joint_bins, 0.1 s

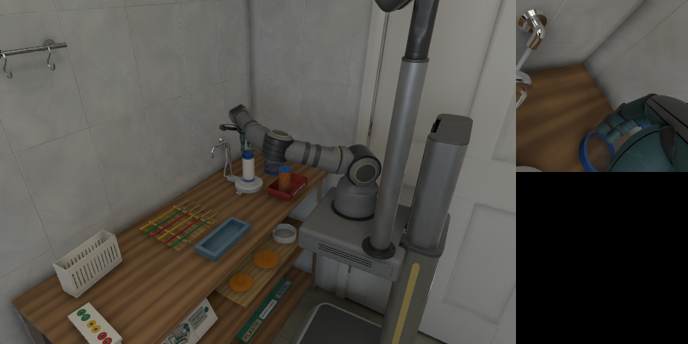R joints -35 76 -86 76 52 60 42, 583 -155 167, 0 0 -100, 24 -97 0, 68, tips 17 -4 104, 18 76 105, 4 77 106. Torso joints 570. Base. Camera -166 954 783, 47 -74 -48, -85 -52 -2

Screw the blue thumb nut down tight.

128 127 128 132 128 126 125 163 128 130 128 128 128 128 128 128 128 128 128 128 128
